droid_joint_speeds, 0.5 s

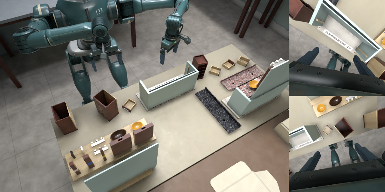R joints 111 11 -87 87 -69 98 -102, 416 15 329, 0 0 -100, 0 -100 0, 110. L joints 106 76 -93 113 100 -99 69, 386 352 251, 0 -2 -100, 50 -86 1, 110. Torso joints 382. Base. Camera 1131 -71 1039, -55 21 -81, 35 94 0

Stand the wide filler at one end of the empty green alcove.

[0.00, 0.01, 0.00, 0.02, 0.00, 0.00, 0.01, 0.00, 0.01, 0.00, 0.00, 0.01, 0.00, -0.01, 0.01, 0.00, 0.000, 0.165, 0.136, 0.232]
